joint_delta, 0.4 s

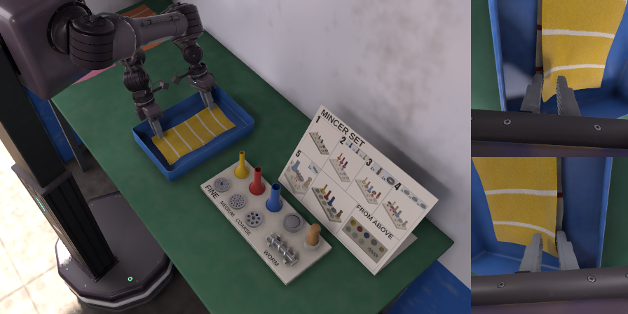R joints 71 3 -128 52 -71 -2 -20, 470 -182 33, -9 -41 -91, 20 89 -42, 18. L joints 46 10 -102 85 -41 -25 134, 259 -133 33, -9 -41 -91, -20 -88 42, 18. Torso joints 914. Base. Camera -347 -1009 1267, 45 39 -80, 64 -77 -1

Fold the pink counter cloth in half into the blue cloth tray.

R530504518538471501518500 L526528509559470494535500 B500500500
